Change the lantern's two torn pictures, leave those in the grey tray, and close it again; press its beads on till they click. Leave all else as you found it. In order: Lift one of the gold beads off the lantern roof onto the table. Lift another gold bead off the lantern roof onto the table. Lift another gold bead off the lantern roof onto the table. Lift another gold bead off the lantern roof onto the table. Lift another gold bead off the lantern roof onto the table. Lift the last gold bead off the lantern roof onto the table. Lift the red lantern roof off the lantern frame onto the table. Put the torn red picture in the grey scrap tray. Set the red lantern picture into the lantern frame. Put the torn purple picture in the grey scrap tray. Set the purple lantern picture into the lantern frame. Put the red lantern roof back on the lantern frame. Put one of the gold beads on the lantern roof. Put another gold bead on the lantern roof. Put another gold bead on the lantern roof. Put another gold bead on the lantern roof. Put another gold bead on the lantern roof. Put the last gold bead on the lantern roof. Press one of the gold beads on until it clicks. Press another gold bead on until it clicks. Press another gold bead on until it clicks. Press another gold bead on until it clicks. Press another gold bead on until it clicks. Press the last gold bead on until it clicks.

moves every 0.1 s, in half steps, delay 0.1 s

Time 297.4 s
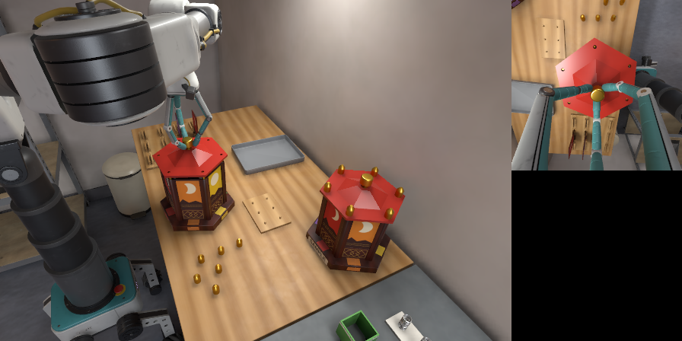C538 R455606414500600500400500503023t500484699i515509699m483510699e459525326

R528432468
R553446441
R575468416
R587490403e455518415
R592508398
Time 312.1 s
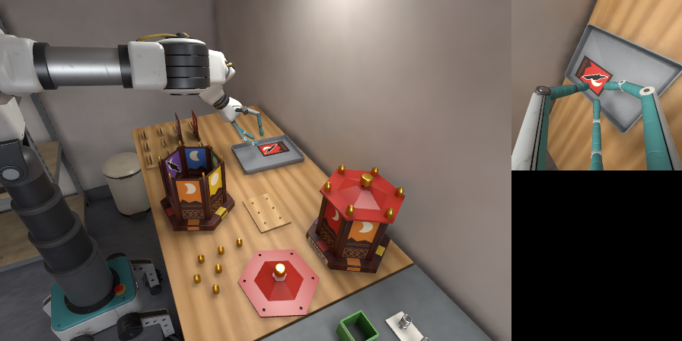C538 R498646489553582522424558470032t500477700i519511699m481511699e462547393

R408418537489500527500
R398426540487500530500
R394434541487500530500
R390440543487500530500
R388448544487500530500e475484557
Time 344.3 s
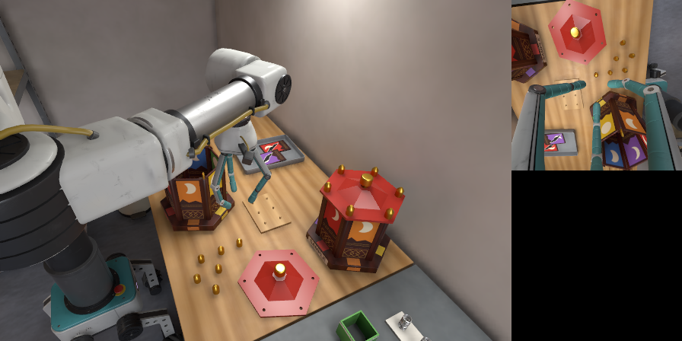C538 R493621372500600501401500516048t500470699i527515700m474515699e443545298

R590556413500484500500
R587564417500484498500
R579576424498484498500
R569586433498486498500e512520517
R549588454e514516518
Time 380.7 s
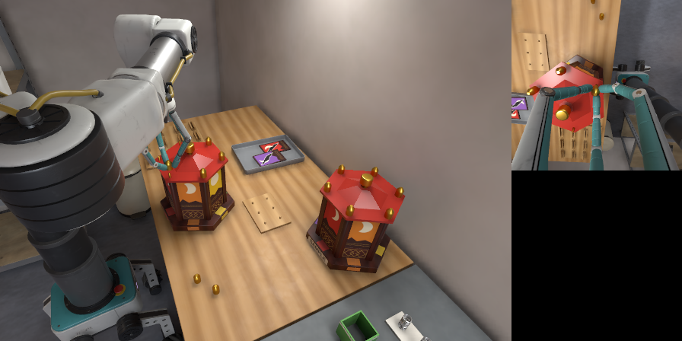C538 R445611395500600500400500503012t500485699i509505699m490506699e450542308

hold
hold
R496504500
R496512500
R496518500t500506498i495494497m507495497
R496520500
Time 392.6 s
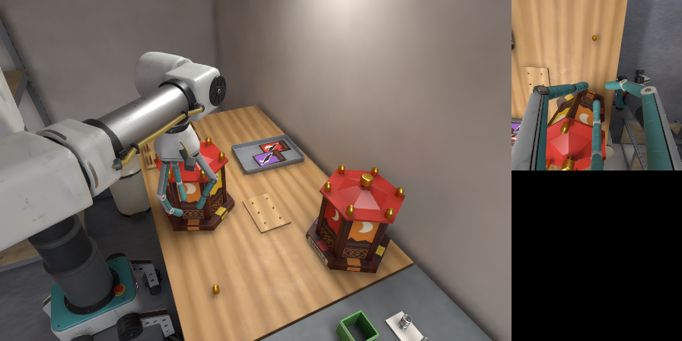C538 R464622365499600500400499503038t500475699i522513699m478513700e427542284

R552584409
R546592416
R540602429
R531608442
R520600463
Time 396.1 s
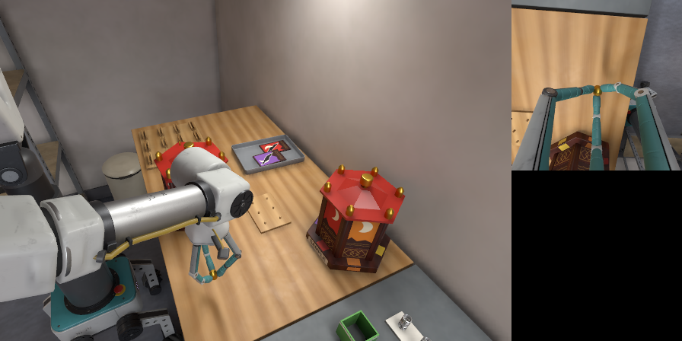C538 R475646349500600500400500503011t500489699i512507699m491505699e424543282

R464402587
R463406593
R461412597
R462416599
R460418602e560490549
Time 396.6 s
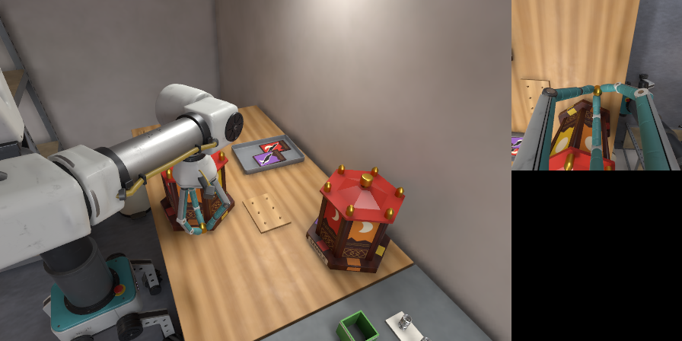C538 R468627368500600500400500503011t500489699i512507699m491505699e433545289

R458422604e566482561
R458424604t500506498i489494496m510495496
R454428606
R455432608
R455436612
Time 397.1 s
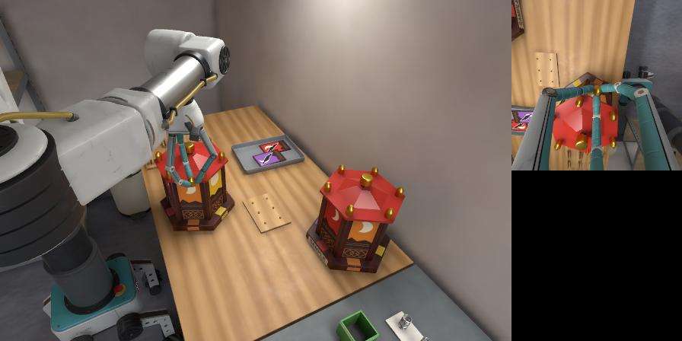C538 R461612387500600500400500503012t500489699i512507699m491505699e445542301

R455440614
R454446616
R452454619
R452470621e548486617
R452488619e540490616
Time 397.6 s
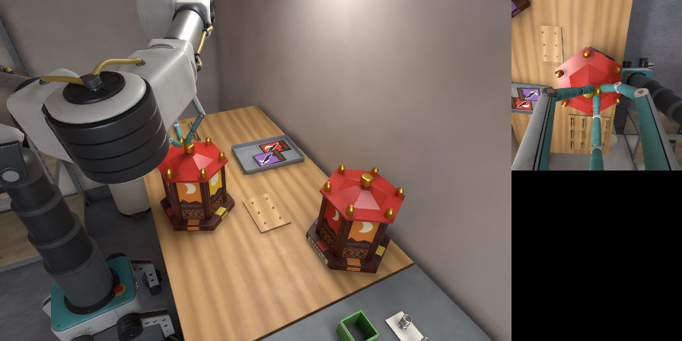C538 R451600414500600500400500503012t500489699i512507699m491505699e462539330

R458518604
R466544583m511496496
R476562551
R485564526
R493546509
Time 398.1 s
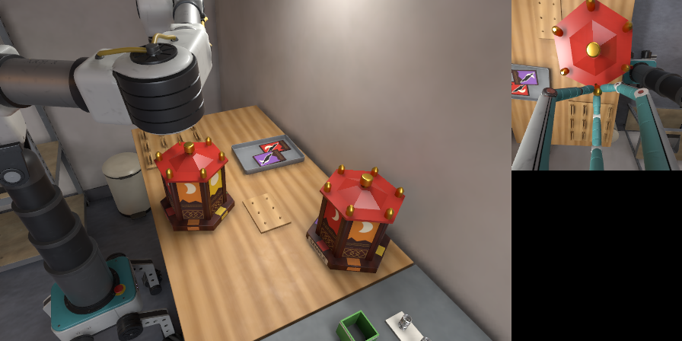C538 R444605431500600499400500503012t500489699i512507699m491506699e466540347

hold
hold
hold
R496498502
hold
R498502502
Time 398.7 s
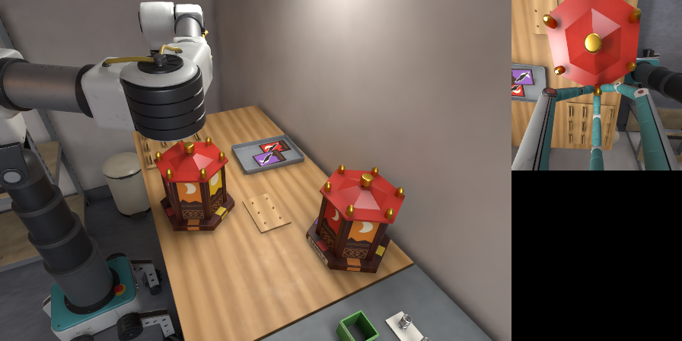C538 R444611433500600500400500503012t500489699i512507699m491506699e466543348

R500508504
R500514504
R498518502
R498520502
R498522500
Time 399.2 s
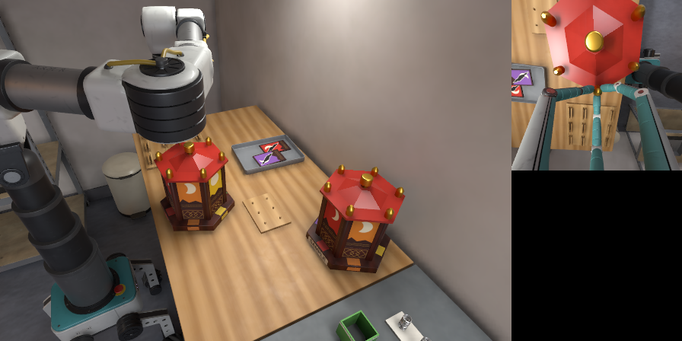C538 R444614433500600500400500503012t500489699i512507699m491506699e466545348

R498518500
hold
hold
hold
Ri488494495m510495496
hold
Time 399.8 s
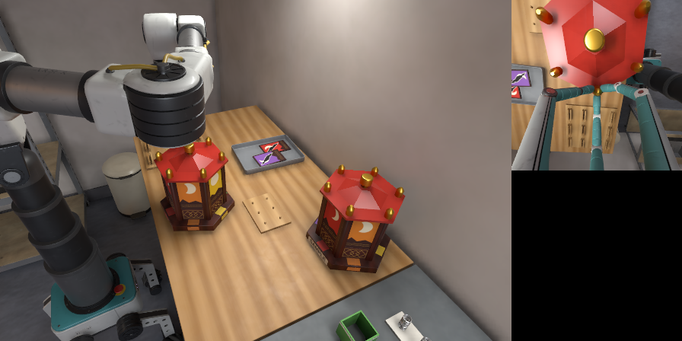C538 R444617433500600500400500503012t500489699i512507699m491506699e466546348

hold
hold
R496496502t500503499i494497498m505498498
Rt500501500i500500501m501500500
Rt500499500i501500500m499500500
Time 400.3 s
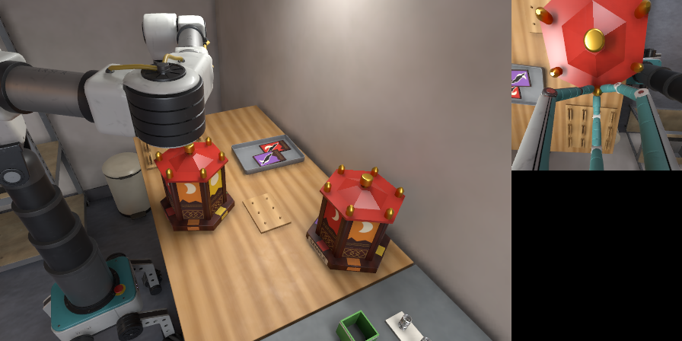C538 R444617433500600500400500503012t500488699i512508699m490506699e466546348

R496496500t500498500i501501500m499501500
R498494500t500497500i501501499m498501500
R498490500t500497500i502501500m498502500
R498476500t500494500i505502500m494504500
R496464500i503501500
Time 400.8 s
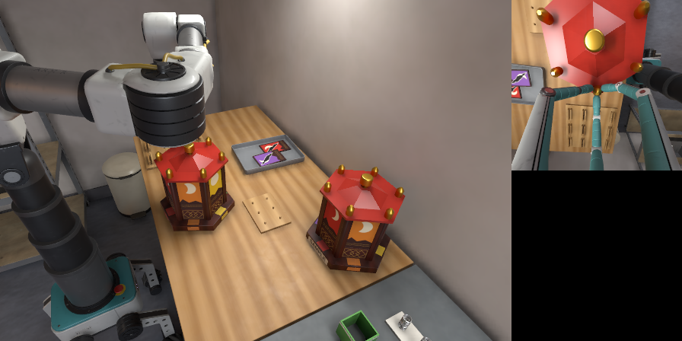C538 R444616433500600500400500503019t500485699i514509699m487507700e466546348

R496462498i502501500m496502500
R496468498
Rt500499501
hold
R496496500
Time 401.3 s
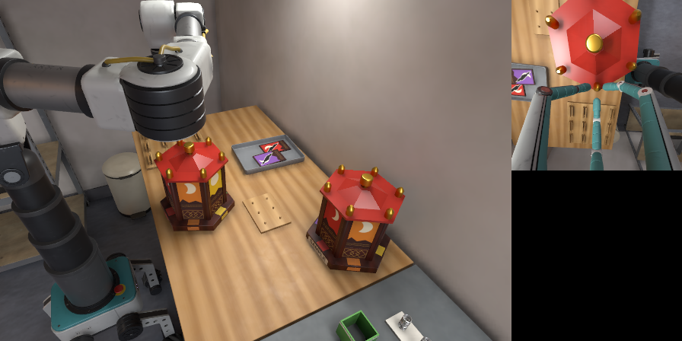C538 R444610433500600500400500503027t500480699i517510699m483510700e466543348

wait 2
Rt500506500i496497500m505497500
hold
Rt500506500
Rt500506500i496498500m505497500
Rt500506500i496498500m505497500
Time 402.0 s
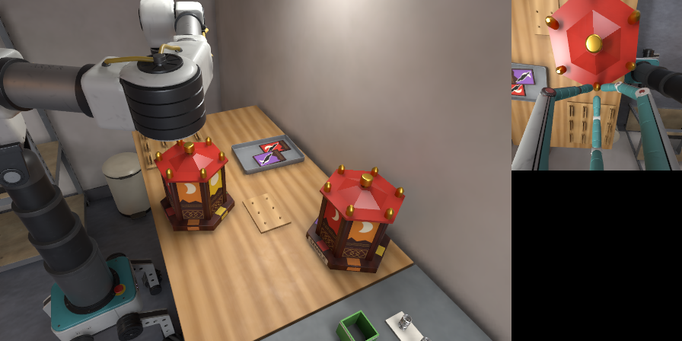C538 R444610432500600500400500503017t500485700i513508699m487507700e466543348

Rt500506500i496498500
Rt500506500i496498500m505497500
Rt500506500i496498500m505497500
Ri496498500
Ri496498500m504497499
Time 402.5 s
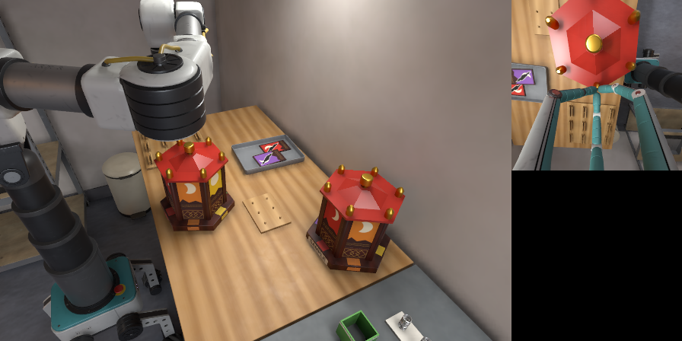C538 R444610432500600500400500503000t500495700i507504700m494504700e466543348

R498502500i496497500
R498506498t500505498i497498499m504497498
R496516498502500502500t500507497i494496497m507495497
R496524498m508495497
R496530500
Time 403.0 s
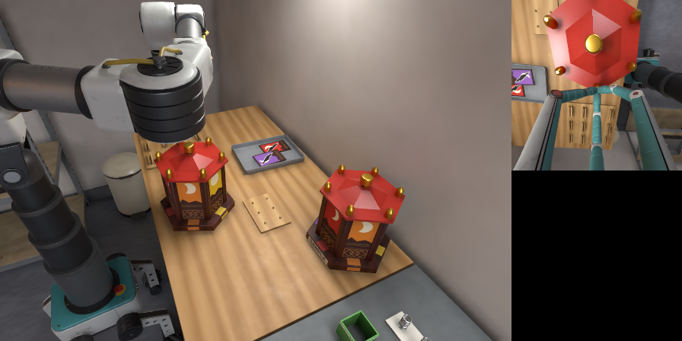C538 R444612432500600500400500503000t500496700i506504700m495504700e466544347

R498534500t500508498i492495497m510493496
R498538500t500509497i491494496m511492495
R498536500498500500500
R498518500t500508498
R496490500
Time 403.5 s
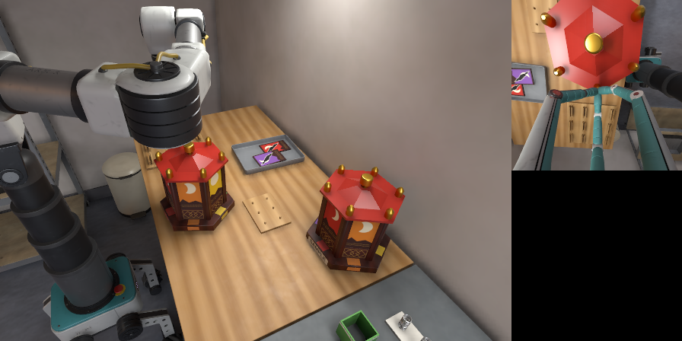C538 R444613432500600502400500503000t500498698i505505699m495506699e466545346

R485472480
R467466446
R449470411e480480416
R439488395i490493495m512492495
R449500409t500510496i488492495m513491495
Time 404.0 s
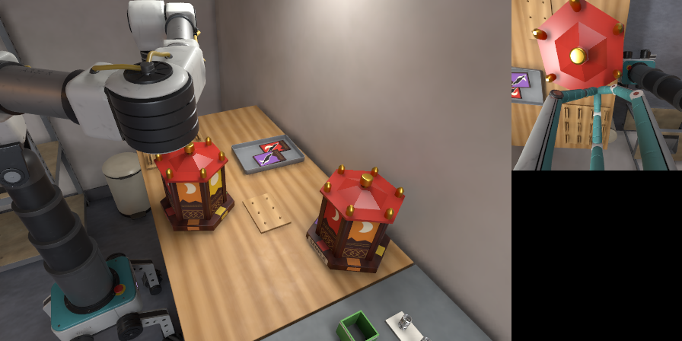C538 R439609423500600501400500503000t500497700i505504699m496504700e465543340

R467504446t500511496i487492495m514490494
R483500478t500512495i486491494m515489493
Rt500514495i485490493m517489492
Rt500511496i488492495m513491494
Rt500504498i496497498m506495497
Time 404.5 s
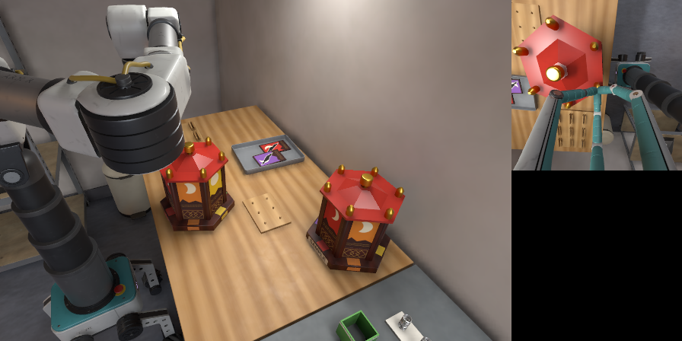C538 R434609413499600501400499503000t500497700i505504699m496504700e462543329

R496500500
R496508502498500498500m506496497
R496516502
R496526502
R498530502m506496498
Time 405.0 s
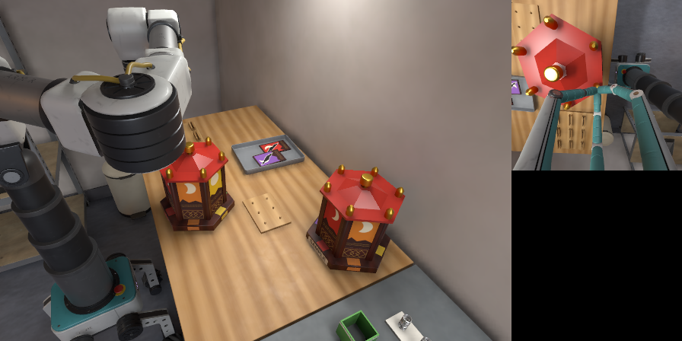C538 R434612414500600500400500503000t500496699i506504700m496504700e462544331

R498532500
R498536498t500508497i491495496m510493496
R498536498t500508498
R498530498
R498504498
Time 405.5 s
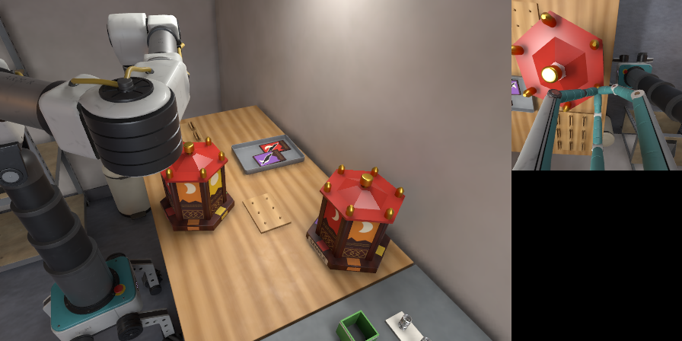C538 R434613414501600501400501503000t500497698i506505699m495506699e462545330

R501480492
R518468464
R538466431t500508498i492493497m510491496
R553478405m510491496
R556494401t500509497i490493496m512491495
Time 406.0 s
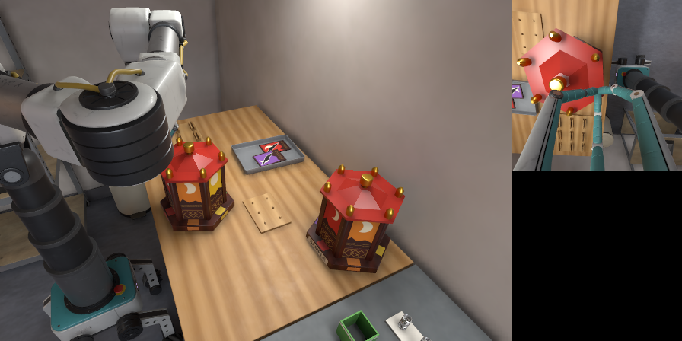C538 R440609405500600500400500503000t500497700i505504699m496505700e457543318

R542502428t500510496i488492495m513490494
R522500463t500512495i487491494m515489493
Rt500513495i485491493m516489492
Rt500514494i484490492m517488491
Rt500506498i493495498m508493497
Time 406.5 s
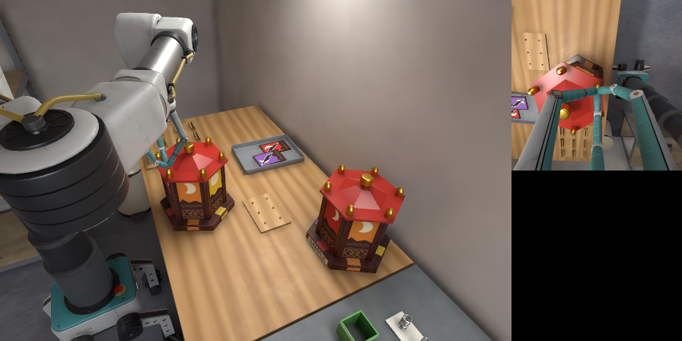C538 R445609396500600500400500503000t500497699i505504699m496504700e451543308

Rt500504498i496497498m505495497
R496504500
R496512500t500504498m506495497
R494522501i495497498
R496528500
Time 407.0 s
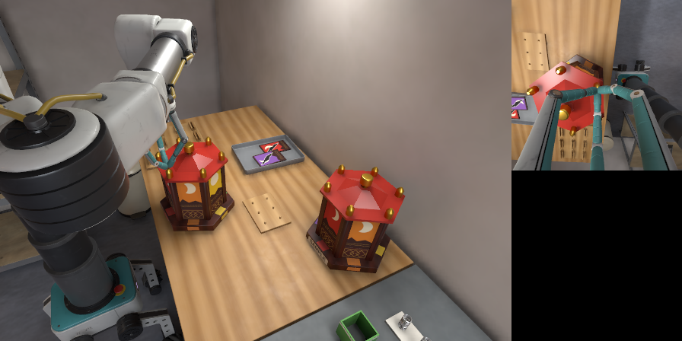C538 R445611396500600500400500503000t500496699i506504699m496504700e451544308

R496532500e493504489
R496534500t500507498i492495497m509494496
R496538500t500508499m510492496
Rt500507499i491494497
R496520498t500507499
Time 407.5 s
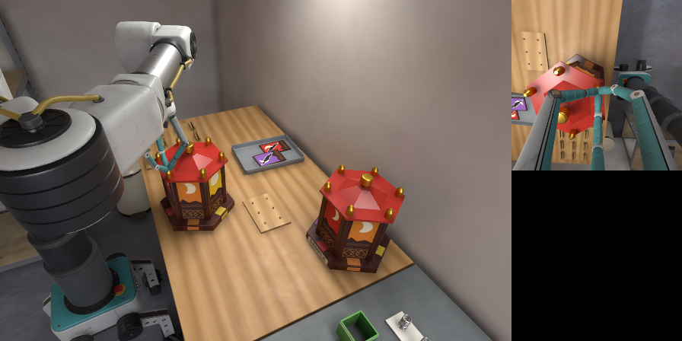C538 R445613396501600501400501503000t500498697i505505699m495506699e450544308

R496492498
R518474500
R557468503
R593472505t500508498i492493496
R614486506t500509497i490493495m511491495
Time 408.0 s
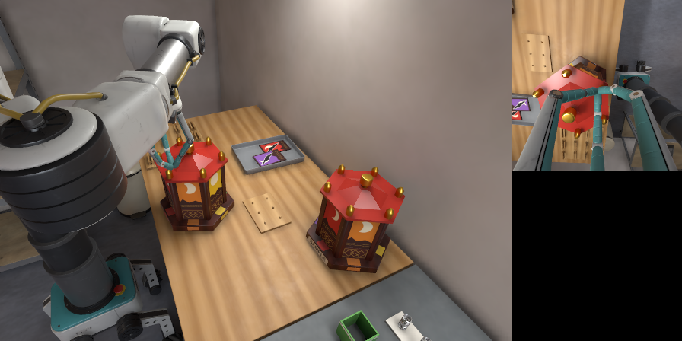C538 R451610396500600500400500503000t500497699i505504700m496505700e451543308

R599498504t500510496i489492495m513490494
R561502503t500511495i487492494m514490493
R524500501t500512495i486491493m515489493
Rt500513495i485490493m516488492
Rt500505498i494496497m507493497
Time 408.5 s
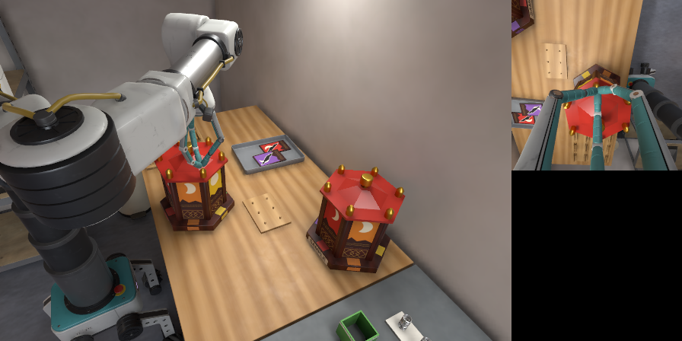C538 R466610396499600500400499503000t500497699i505504699m496505700e452543310

Rt500504499i496497498m505495498
hold
R496506502i495497498m506495497
R496514502
R496526502
R496530500t500504498
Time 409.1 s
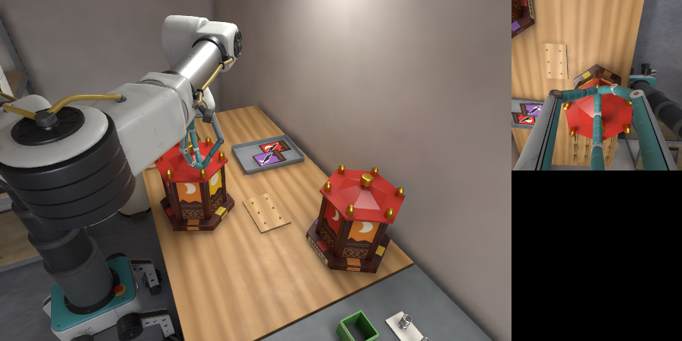C538 R466612397500600500400500503000t500496700i506504700m496505700e452544310

R496532500
R496538498t500507497i491494496m509493495e495504495
R498538498m509492496e495504495
R498530500t500507499
R498506500
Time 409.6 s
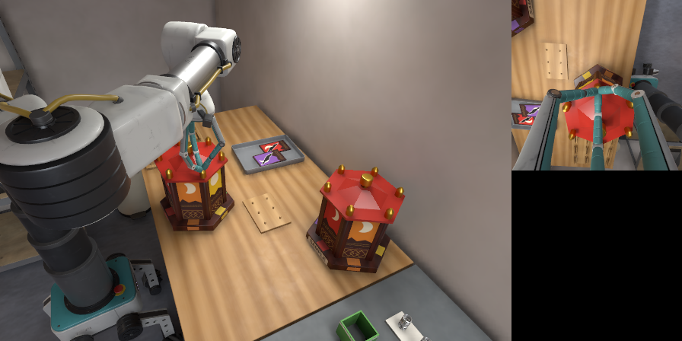C538 R466613397501600500400501503000t500498697i506505699m496506699e452544310

R501480506t500508500m510491497
R514470537t500508499m510491496
R533468573
R546478599i491493496m510491495
R549494605t500509496i489493495m511490494
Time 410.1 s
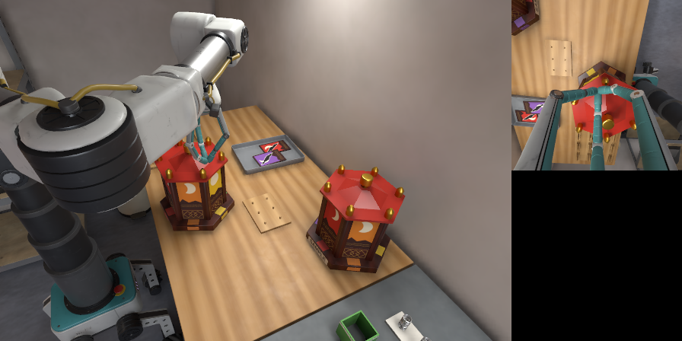C538 R471609406500600500400500503000t500497700i506504699m496505700e457543319

R533500577t500510496i487492495m513490494
R515500541t500511495i486491494m514489493
Rt500512495i485490493m516488492
Rt500514494i484490492m517487491
Rt500506498i493495497m508493496
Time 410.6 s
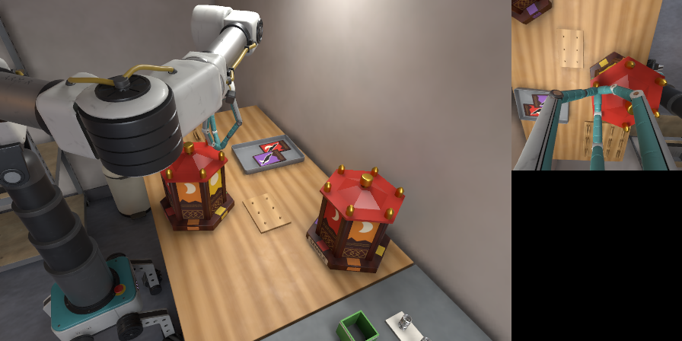C538 R476610415500600500400500503000t500498699i505504699m497505700e461543329

Rt500504498i495497498m505495497
R498504500
R498510498t500504498i495497498
R500520498
R500526498
R498532500
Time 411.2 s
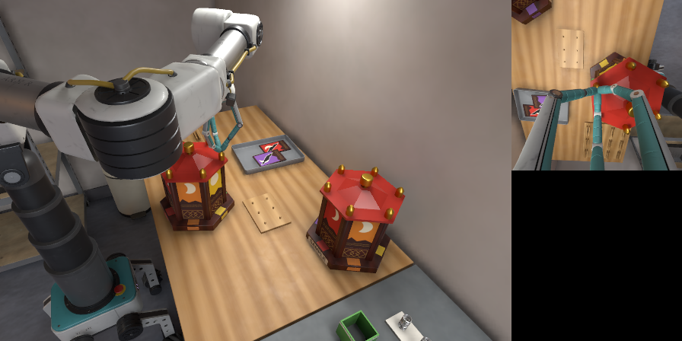C538 R476612415500600500400500503000t500496699i506504699m496505700e461544328

R498534500t500507498i492496497m508493497
R496538498500500500500t500508498i491494496m510492496
R498536498
R498520498
R498492498t500508499m510491496
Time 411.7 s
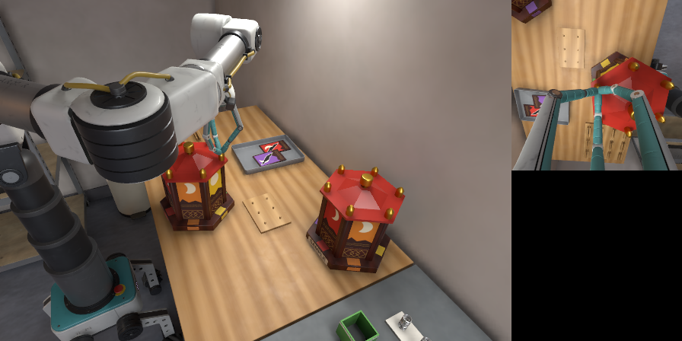C538 R476613415501600501400501503000t500498698i506505699m495506699e461545328

R484474518e506484513
R462468551
R442472584i490493496m510491496
R432488603t500509497i489493496m512490495
R440500590t500510496i487492495m513489494
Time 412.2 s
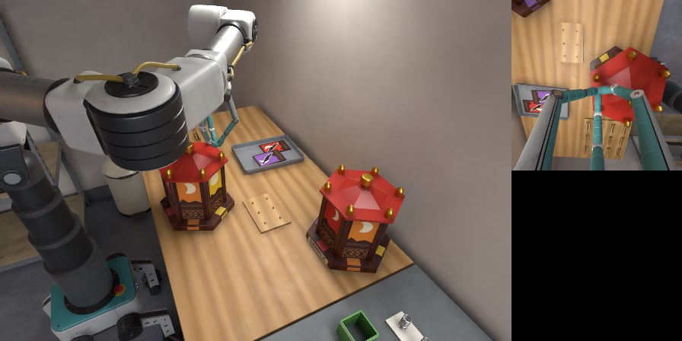C538 R471609424500600500400500503000t500497699i506504699m496505700e465543338

R461502557t500511495i486491494m515489493
Rt500513495i485491493m516488492
Rt500514494i483490492m517487491
Rt500511496i487492494m514489493
Rt500504499i495497498m505494498
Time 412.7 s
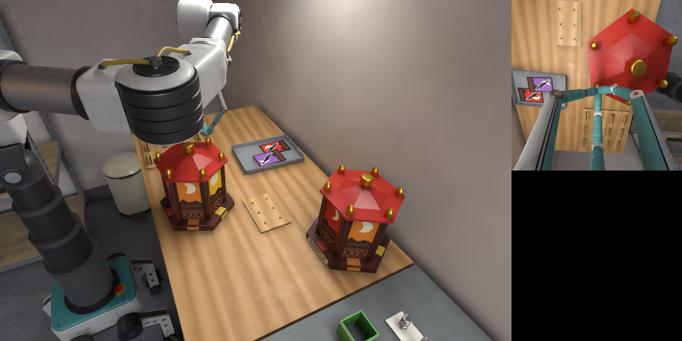C538 R465610433500600500400500503000t500498699i505504699m497505700e466543345

R498498500t500503499m505495498
Ri495497498
R498502500t500504498
R498508502
R498518502
R496526502
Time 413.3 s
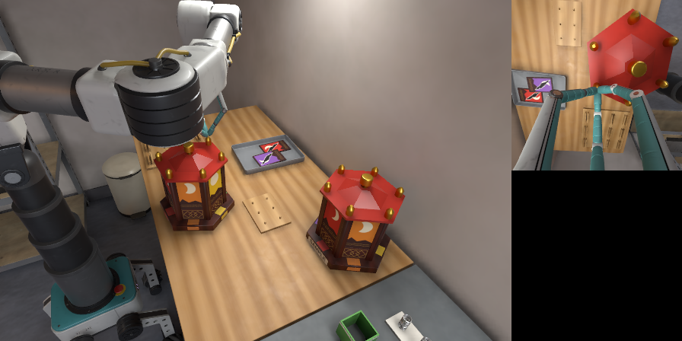C538 R465610433500600500400500503000t500496699i506504700m496505700e466544344

R496532500
R496534500t500507498i492496497m508493496
R498536498t500508497i491494496m509492495
R498536498t500508498
R498518498m510492496
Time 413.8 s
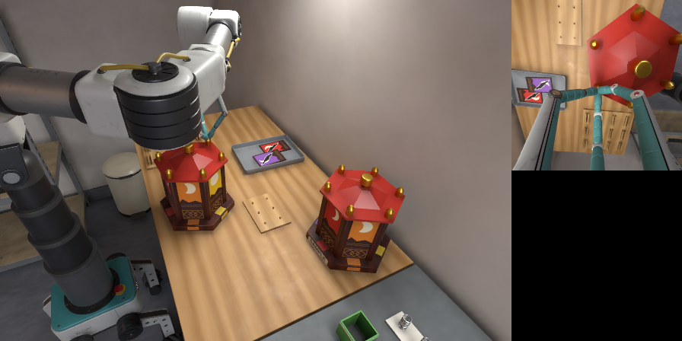C538 R465613434501600501400501503000t500497698i506505699m496506700e466545345

R498490498t500509499m510491496
R498476498
R496476498
Rt500508497m510491496
Rt500509496i489492496m511490495
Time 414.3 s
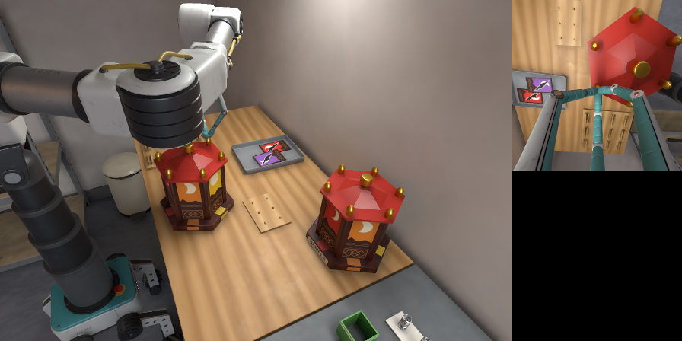C538 R465611433500600500400500503000t500497700i505504699m497505700e466544345

Rt500510496i488492495m513489494
Rt500511495i486491494m514489493
R496492500
R496470500t500500498i496497497m504495496
R496440500t500478501i515508500m483507500
